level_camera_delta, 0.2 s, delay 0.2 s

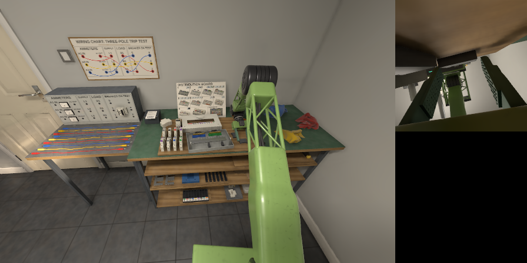R 317 662 739, 10 50 -86, 99 0 11, 63. Base. Head 3 38. Camera 694, 0 62 78, 100 0 0

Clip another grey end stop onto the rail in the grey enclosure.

R500508500 B500500500
